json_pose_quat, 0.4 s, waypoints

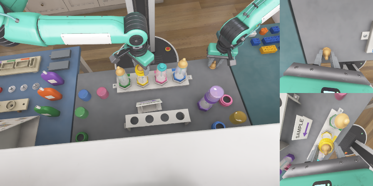R 451 -35 135, 0 0 -100, -79 -61 0, 51. L 405 316 17, 1 -1 -100, -26 -97 0, 26. Base. Camera 792 -22 672, -39 -5 -92, 9 99 -9
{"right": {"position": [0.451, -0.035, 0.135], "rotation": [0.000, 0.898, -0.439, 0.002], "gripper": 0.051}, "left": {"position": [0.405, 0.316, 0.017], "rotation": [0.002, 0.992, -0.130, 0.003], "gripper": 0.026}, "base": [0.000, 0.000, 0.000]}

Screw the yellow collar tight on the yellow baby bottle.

{"right": {"position": [0.451, -0.035, 0.134], "rotation": [0.001, 0.601, -0.799, -0.001], "gripper": 0.043}, "left": {"gripper": 0.025}}
